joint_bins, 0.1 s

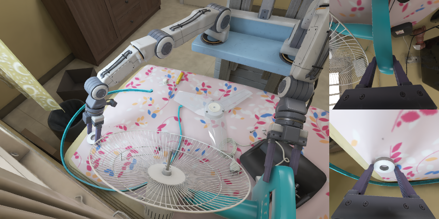R joints 19 77 25 0 50 0, 976 -421 739, 45 -15 -88, 32 95 0, 61. L joints 1 25 118 18 -31 -11, 872 229 907, 90 17 -41, -19 98 -1, 41. Torso joints 538. Camera 1110 114 1434, -45 -39 -80, -52 85 -12

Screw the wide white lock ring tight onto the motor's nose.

128 118 141 128 125 128 180 128 128 128 128 128 128 101 128
